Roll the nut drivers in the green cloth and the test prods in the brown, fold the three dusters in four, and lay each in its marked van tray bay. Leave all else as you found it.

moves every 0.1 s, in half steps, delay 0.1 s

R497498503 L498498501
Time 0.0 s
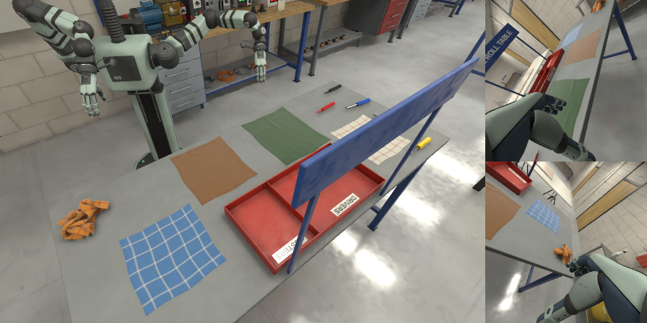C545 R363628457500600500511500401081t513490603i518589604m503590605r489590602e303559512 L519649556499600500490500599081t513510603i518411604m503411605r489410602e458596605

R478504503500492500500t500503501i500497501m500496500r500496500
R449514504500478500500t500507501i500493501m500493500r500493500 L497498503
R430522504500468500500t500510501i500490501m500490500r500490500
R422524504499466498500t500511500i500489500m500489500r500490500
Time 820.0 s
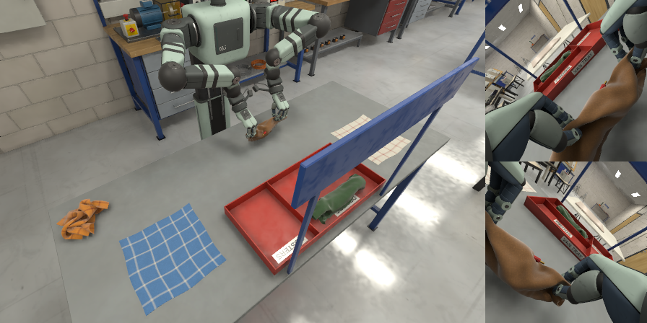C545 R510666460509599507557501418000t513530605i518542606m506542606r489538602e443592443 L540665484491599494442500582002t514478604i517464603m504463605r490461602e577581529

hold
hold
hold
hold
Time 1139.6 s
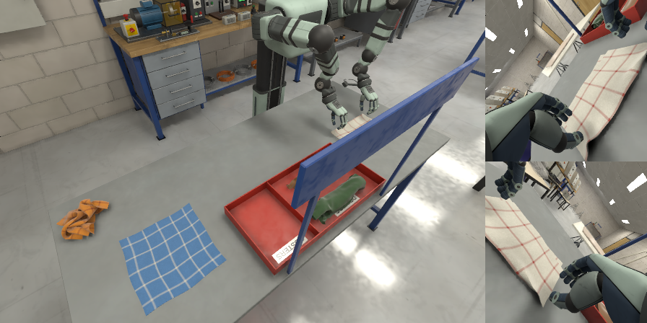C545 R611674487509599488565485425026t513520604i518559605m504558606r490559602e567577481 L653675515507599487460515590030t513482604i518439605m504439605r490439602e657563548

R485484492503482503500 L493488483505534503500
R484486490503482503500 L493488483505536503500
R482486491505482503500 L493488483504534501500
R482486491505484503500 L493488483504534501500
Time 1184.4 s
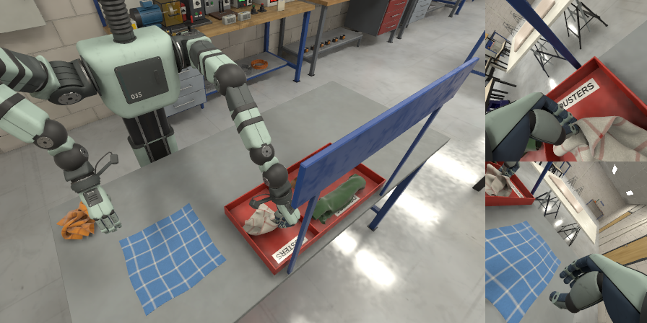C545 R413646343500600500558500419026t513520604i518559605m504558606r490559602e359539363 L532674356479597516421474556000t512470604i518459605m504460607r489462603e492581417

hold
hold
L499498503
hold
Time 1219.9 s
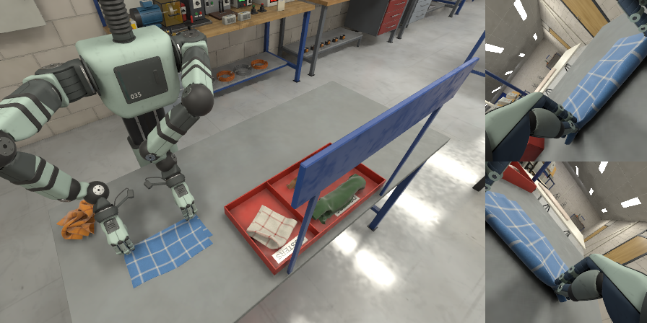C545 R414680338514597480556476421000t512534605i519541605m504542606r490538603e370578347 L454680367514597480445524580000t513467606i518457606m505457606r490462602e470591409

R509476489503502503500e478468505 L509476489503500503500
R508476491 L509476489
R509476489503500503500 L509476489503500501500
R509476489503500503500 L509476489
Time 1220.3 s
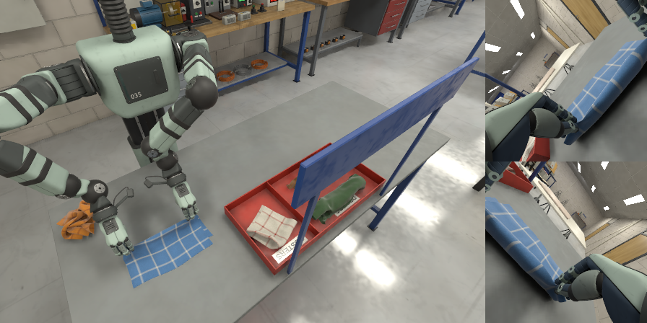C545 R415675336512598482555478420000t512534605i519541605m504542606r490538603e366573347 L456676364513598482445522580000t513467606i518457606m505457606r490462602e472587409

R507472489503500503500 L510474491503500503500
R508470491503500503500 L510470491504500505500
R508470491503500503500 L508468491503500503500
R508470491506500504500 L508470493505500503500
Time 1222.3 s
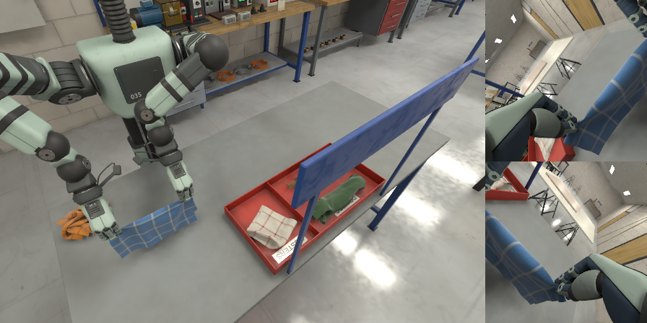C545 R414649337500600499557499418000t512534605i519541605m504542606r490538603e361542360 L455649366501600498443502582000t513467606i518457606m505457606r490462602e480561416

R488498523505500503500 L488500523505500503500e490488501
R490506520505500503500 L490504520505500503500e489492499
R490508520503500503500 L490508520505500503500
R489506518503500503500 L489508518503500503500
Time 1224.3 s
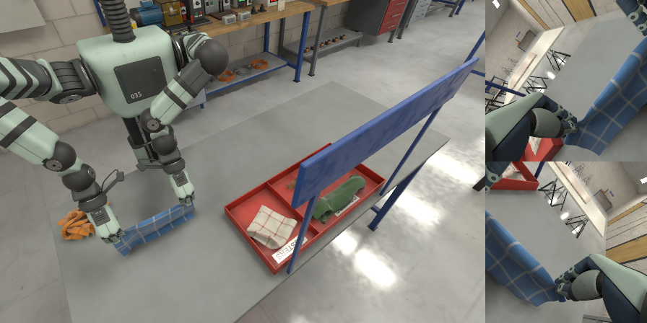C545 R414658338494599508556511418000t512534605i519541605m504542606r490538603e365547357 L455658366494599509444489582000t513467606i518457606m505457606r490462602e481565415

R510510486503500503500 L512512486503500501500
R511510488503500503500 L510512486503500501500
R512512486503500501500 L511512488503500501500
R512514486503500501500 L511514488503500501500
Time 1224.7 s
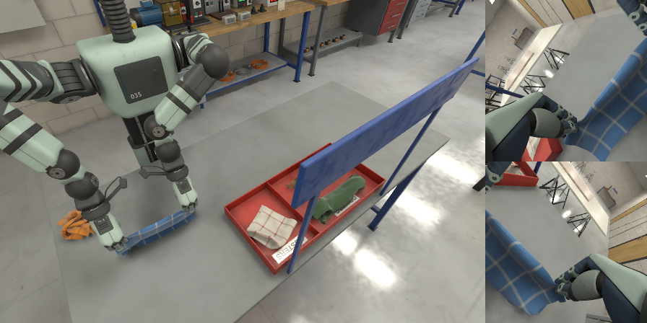C545 R417661334492599511556514418000t512534605i519541605m504542606r490538603e369550355 L458662362492599511444486582000t513467606i518457606m505457606r490462602e482568414

R510514486 L510516486503500501500
R510514486501500502500 L512516486
R510514486503500501500 L512514486501500502500
R510516486 L510514486501500502500
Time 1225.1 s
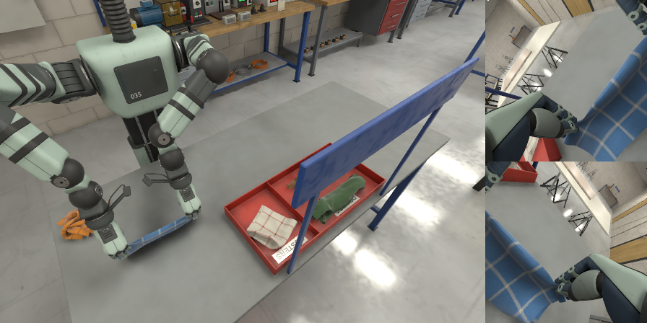C545 R419664331491599513556516419000t512534605i519541605m504542606r490538603e372552354 L460665359492599513444485581000t513467606i518457606m505457606r490462602e481570414

R512516486 L512516486501500502500
R512516486501500502500 L513516487503500501500
R511516488503500501500 L511516488503500501500
R509516489503500501500 L509516489503500501500
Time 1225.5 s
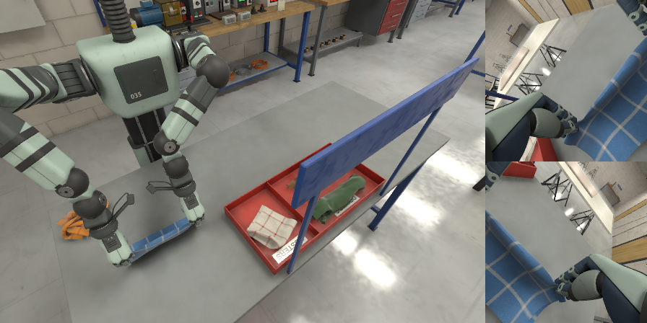C545 R421668327490599514556517419000t512534605i519541605m504542606r490538603e375556352 L462669355490598515444482581000t513467606i518457606m505457606r490462602e481574413

R509516489503500503500 L509518489
R508516487 L509518489501500502500
R509516489501500502500 L511516488503500503500
R511516488503500501500 L509516489
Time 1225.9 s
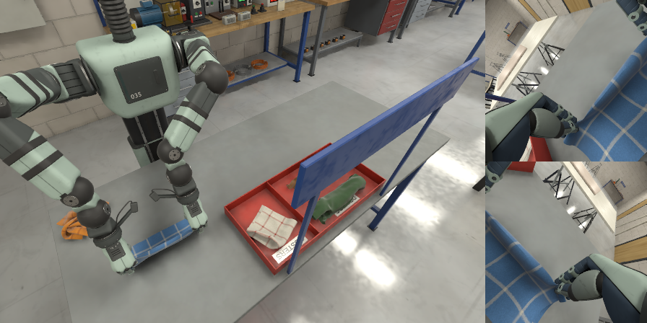C545 R423673324489598516556520419000t512534605i519541605m504542606r490538603e380561351 L464673352488598517444479580000t513467606i518457606m505457606r490462602e480579412

R511516488503500501500 L509516489503500501500
R509518489503500501500 L509518489
R509516489503500501500 L511518488501500502500
R509516489 L510516491501500504500
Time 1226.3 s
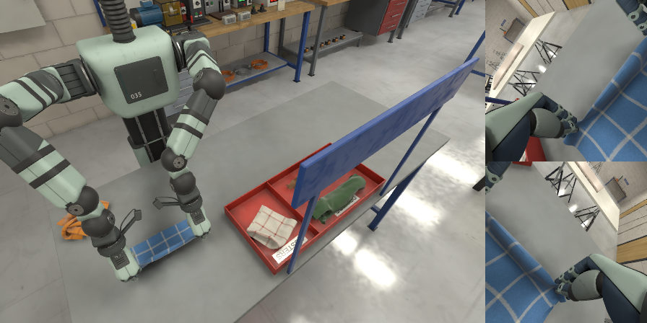C545 R425677321488597519555522420000t512534605i519541605m504542606r490538603e382564350 L466677349488598519444478580000t513467606i518457606m505457606r490462602e478582411

R509516489501500502500 L510516491503500503500
R510516491503500503500 L510516491
R509516489 L509518489503500501500
R507514489501500502500 L508516491
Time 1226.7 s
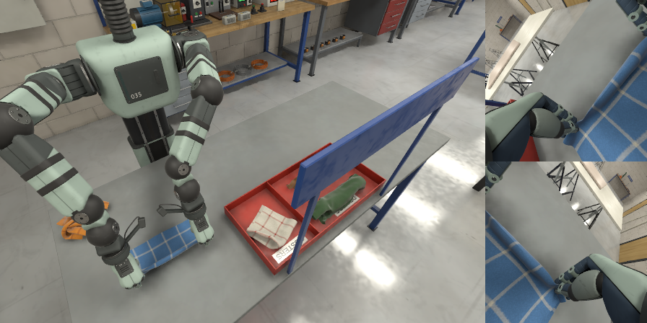C545 R427681317486597521555525420000t512534605i519541605m504542606r490538603e386570350 L468681346486597521445475580000t513467606i518457606m505457606r490462602e475588410

R503508497 L505508496
hold
R501498502500500500500
R501498502 L499498504500500500500
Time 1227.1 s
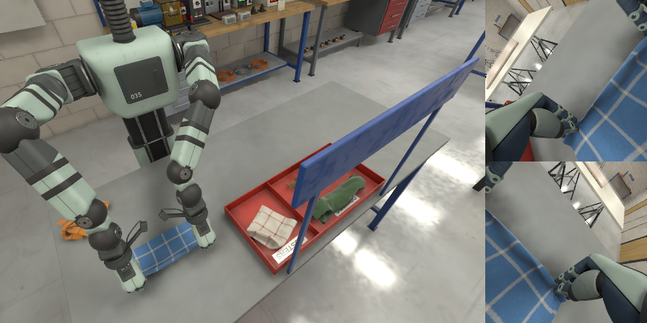C545 R428682317485597521555525420000t512534605i519541605m504542606r490538603e387571350 L469683345486597521445474580000t513467606i518457606m505457606r490462602e474590410

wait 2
L501498504
Rt505530485 Lt504468484i498519491
Rt503521490i497490495m499496497r499505500 Lt502478490i499511495m499504497r499495501
Rt502502498i499507501m499509500r499513501 Lt501497497i500495500m499493499r499488501
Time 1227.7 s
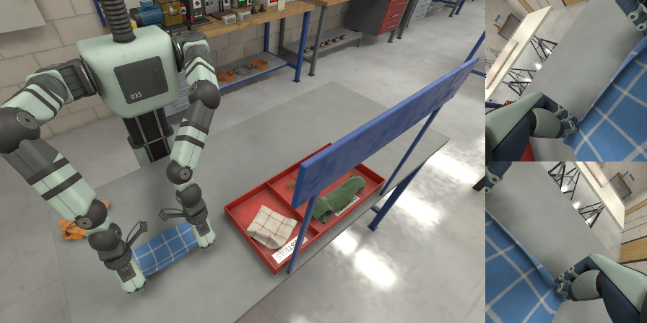C545 R428682316485597521555526420000t512534605i519541605m504542606r490538603e387571350 L469683345486597521445474580000t513467606i518457606m505457606r490462602e474590410

Rt501487500i500514501m499513500r500519500 Lt500511499i499486500m499484501r499482501
Rt503485500i502515501m500512500r500513500 Lt500514499i498488499m499486500r500487500
Rt501485500i501514499m500511499r501506499 Lt499515500i499487499m499490500r501493499
Rt500493500i500506499m500506500r500505499 Lt500507500i500494500m500497499r501495499
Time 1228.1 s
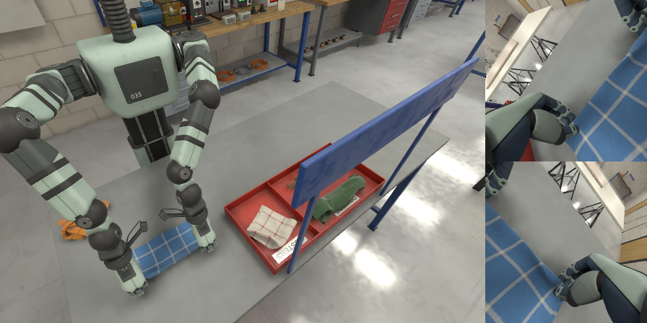C545 R428682316485597521555526420014t512526605i517553606m503553606r489554603e387571350 L469683345486597521445474580015t513473604i518447606m504444606r489446603e474590410

Rt500498500m500503500 Lt500502500
hold
hold
hold
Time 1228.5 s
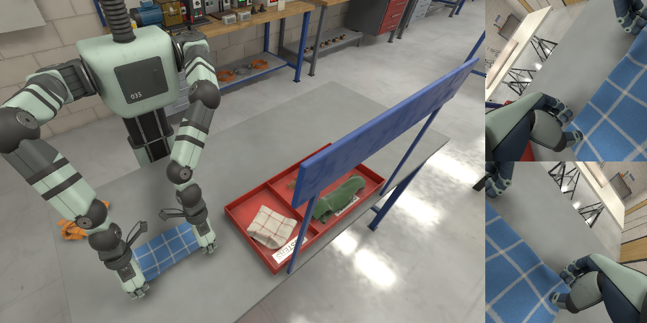C545 R428682316485597521555526420027t513520605i518559605m503559605r489559602e387571350 L469683345486597521445474580026t513480604i518441606m504441605r490441602e474590410

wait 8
L500498506
hold
hold
hold
R499486503 L501486504
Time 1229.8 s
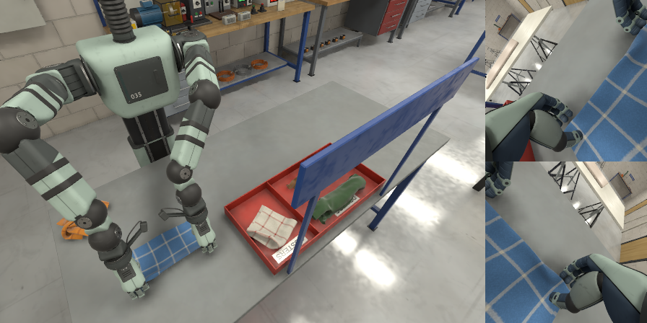C545 R428682316485597521555526420027t513520605i518559605m503559605r489559602e387571350 L469683345486597521445474580026t513480604i518441606m504441605r490441602e474590410

R501476502497500499500 L503476501497500499500
R501472502495500497500 L503472501495500497500
R499472503495500497500 L501472502495500497500
R497472505495500497500 L499472504495500497500
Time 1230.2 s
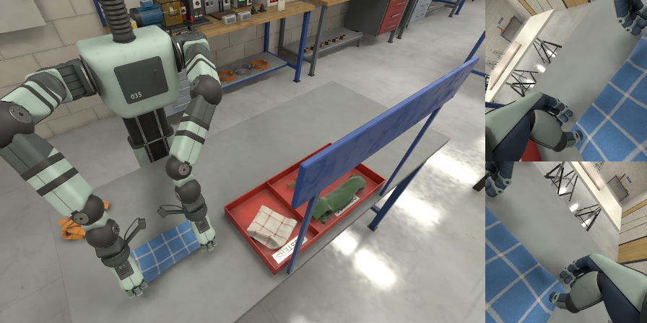C545 R428677316487597518555523420027t513520605i518559605m503559605r489559602e385567350 L469678344487597519445477580026t513480604i518441606m504441605r490441602e476585410

R498476507494500496500 L498474507494500496500
R498476507494500496500 L499476509494500496500
R498474507494498496500 L497476509492500496500e511488503
R498474507494500496500 L497474509492500496500
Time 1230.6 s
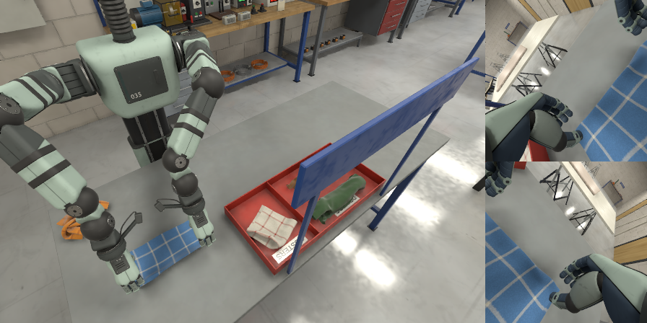C545 R427672317490598514556517419027t513520605i518559605m503559605r489559602e382563351 L469672345490598514444483581026t513480604i518441606m504441605r490441602e478580411

R499476509494500496500 L498476507495500497500
R498486507 L500486506497500499500
R499494503498500501500 L499494504
hold
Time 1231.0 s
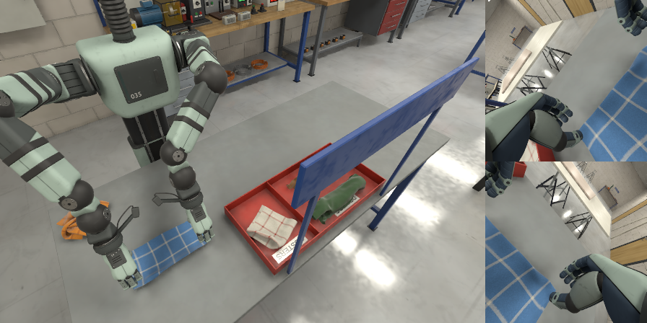C545 R427669318492599512557514419027t513520605i518559605m503559605r489559602e380560351 L468669346492599512444486582026t513480604i518441606m504441605r490441602e479578412

hold
R501498504
hold
hold
hold
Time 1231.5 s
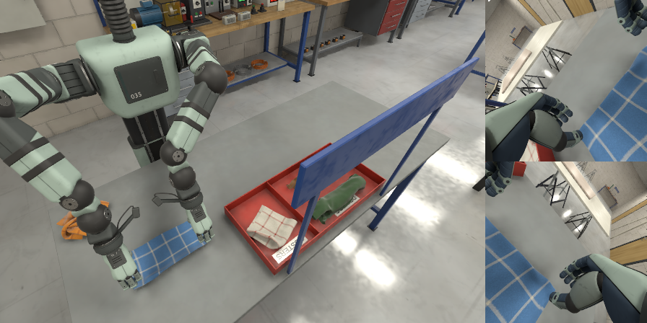C545 R427669317492599512556514419027t513520605i518559605m503559605r489559602e381560351 L468669346492599512444485582026t513480604i518441606m504441605r490441602e479578412

R501498504
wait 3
R476490504497496497500e472500497 L495496504497512499500t500503500i500497500m500497500r500496500
R453484503494492496500e444492497 L489494506495524497500t500505500i500495500m500495500r500495500
R442484504494490496500e439490499 L486492509495528497500
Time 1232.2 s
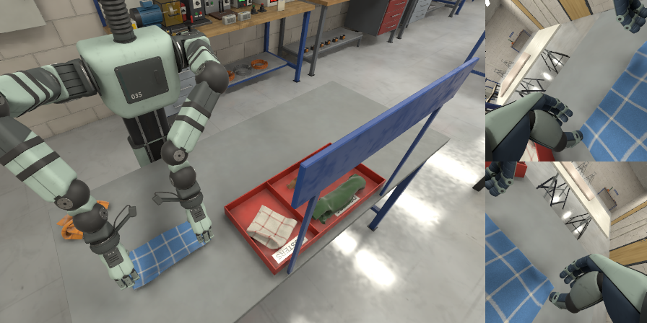C545 R422668317493599509559512420027t513520605i518559605m503559605r489559602e374559351 L467669346494599511451487586031t513482604i518439606m504439605r490438602e481576412

R445484505494490496500 L488490508495528497500
R447482505494490496500 L490492508496528499500
R449482504494490496500 L490492508496528499500
R447484505496490495500 L489492506494530500500
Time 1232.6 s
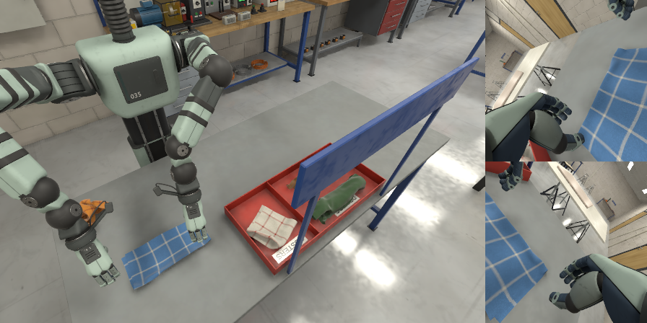C545 R410664317496600504565506424027t513520605i518559605m503559605r489559602e360556353 L465667347497600509471491595036t513485604i518436606m504436605r490436602e484573414

R445484505496492495500 L489492506494530500500
R442484504494492496500 L490492508495528497500
R449484504494490496500 L487492506495528497500
R463486508497490497500 L484496503496530499500
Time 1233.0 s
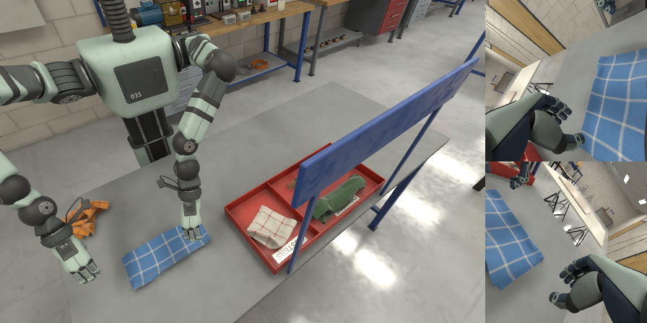C545 R399661318500600501570500429027t513520605i518559605m503559605r489559602e346555356 L462666347500600505493495600036t513485604i518436606m504436605r490436602e487570416

R476488510499492498500 L483500499498532501500
R482490510500494500500 L482502495499532503500
R483490512501494502500 L480502496499532503500
R481490512501492502500e480498511 L478502497498532501500
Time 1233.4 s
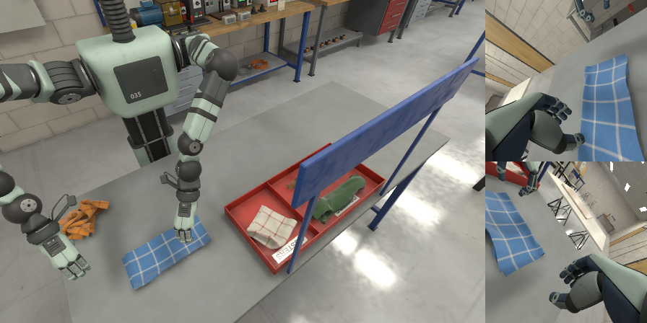C545 R394659319501600500574500433027t513520605i518559605m503559605r489559602e342554358 L458667346500600504514496599036t513485604i518436606m504436605r490436602e487571416

R481490512500492500500 L478500497498534501500
R480490511499492498500 L478500497498534501500
R480490511500492500500 L480500496498532501500
R483490512500494500500 L480502496498532501500e494518496
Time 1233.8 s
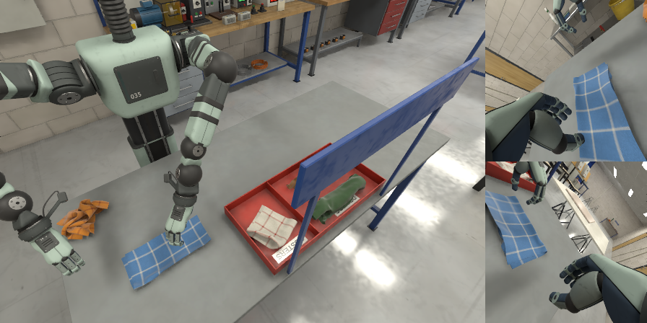C545 R390658321501600500578499437027t513520605i518559605m503559605r489559602e337553361 L453667345501600503538497592036t513485604i518436606m504436605r490436602e486572415

R483490512500494500500 L480502496496532501500e496522495
R482490510500492500500 L480502498497532503500
R480488511500492500500 L479500499498532501500
R480488511500492500500 L478502497498532501500
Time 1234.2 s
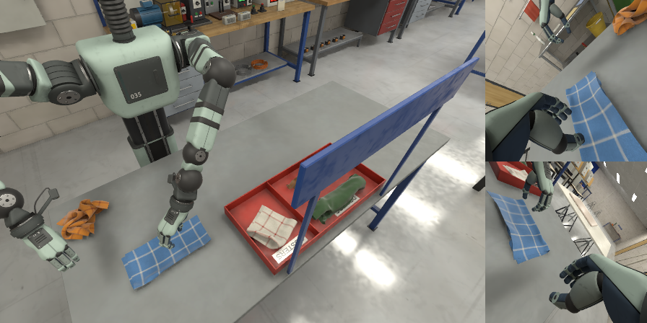C545 R386655323501600500582499442027t513520605i518559605m503559605r489559602e333551365 L448668343501600501562499578036t513485604i518436606m504436605r490436602e484576414

R481490512500492500500 L478500497498532501500
R483490512500492500500 L480500496498532501500
R484490509500494500500e504488505 L482502497498530501500
R490494508 L489500499498520501500
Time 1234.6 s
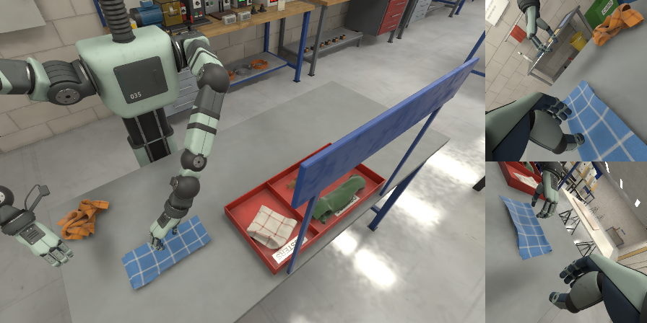C545 R382654324501600500585499447027t513520605i518559605m503559605r489559602e332548367 L444669341501600500579500561036t513485604i518436606m504436605r490436602e480580412

hold
hold
hold
R499498504 L500514506
L501528508
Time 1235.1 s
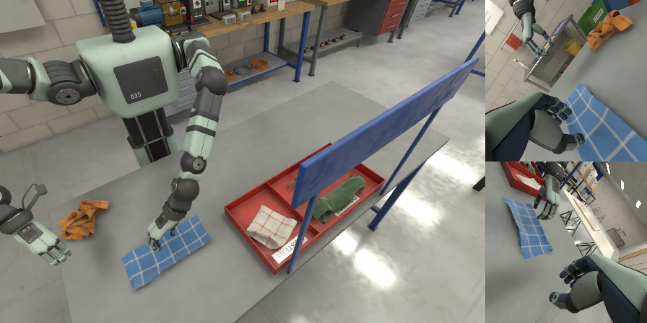C545 R381654325501600500585499447027t513520605i518559605m503559605r489559602e333548367 L443669341500600499581500559036t513485604i518436606m504436605r490436602e479582411

L501534508502500499500
L502532506
L500532506
L499530509
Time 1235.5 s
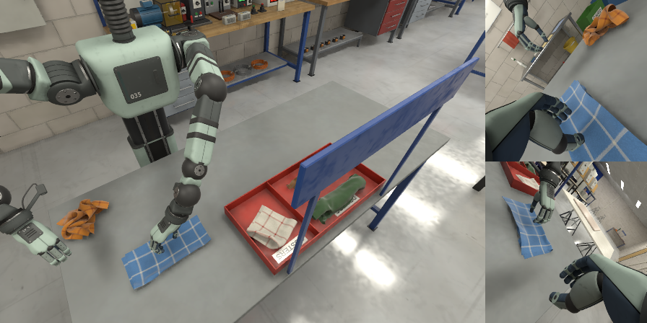C545 R381654325501600500585499447027t513520605i518559605m503559605r489559602e333548367 L443676342501600501581499559036t513485604i518436606m504436605r490436602e478586411

L498526507
L499522504
L501520504
L503518503
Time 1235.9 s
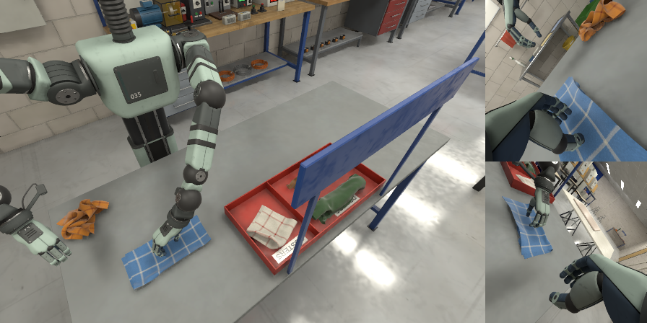C545 R381654325501600500585499447027t513520605i518559605m503559605r489559602e333548367 L443682343501600501581499559036t513485604i518436606m504436605r490436602e477591411

L501512504
hold
L499498504501500502500
hold
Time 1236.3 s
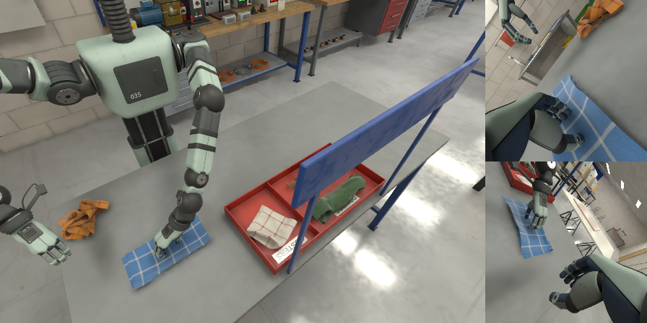C545 R381654325501600500585499447027t513520605i518559605m503559605r489559602e333548367 L443685343501600500581499559036t513485604i518436606m504436605r490436602e477594411

hold
hold
L501502502
L501504502
L499506504
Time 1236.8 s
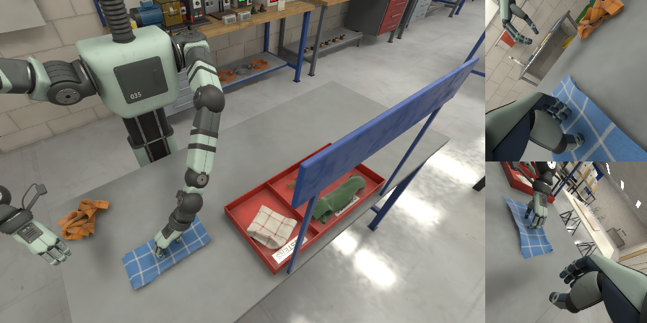C545 R381654325501600500585499447027t513520605i518559605m503559605r489559602e333548367 L443685343500600501581499559036t513485604i518436606m504436605r490436602e477595411

L499506504
L501508504
R501498502
hold
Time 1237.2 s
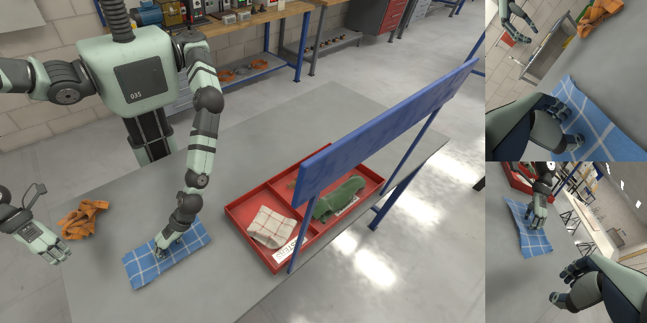C545 R381653325501600500585499447027t513520605i518559605m503559605r489559602e333548367 L443686343500600500581500559036t513485604i518436605m504437605r490436602e476596411

L501506504
hold
Lm499499501
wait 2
Lt500496500i500504500m500503500r500503500
Lt500495500i500505500m500505500r500505500
Li500505500
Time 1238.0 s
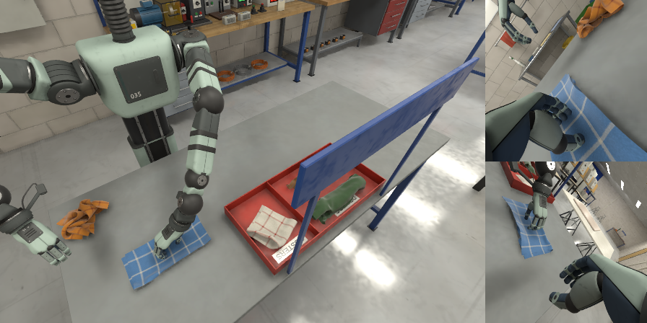C545 R381653325501600500585499447027t513520605i518559605m503559605r489559602e333548367 L443686342500600501581500558034t513485604i518438605m503438605r490437602e476596411

Lt500496500i500505500m500505500r500505500
Lt500496500i500505500m500505500r500505500
L500506506t500496500i500505500m500505500r500505500
Lt500495500i500506500m500505500r500505500
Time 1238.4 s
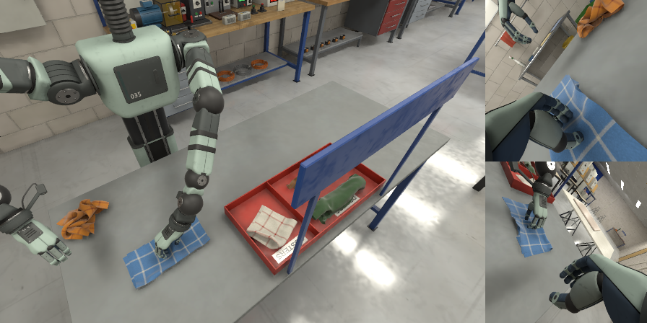C545 R381653325501600500585499447027t513520605i518559605m503559605r489559602e333548367 L443686342500600501581500559026t513482605i518443605m503444605r490444602e476596411

Lt500495500i500506500m500505500r500505500
Lt500495500i500506500m500505500r500505500
L502506506t500494500i500506500m500505500r500505500
Lt500494500i500506500m500505500r500505500
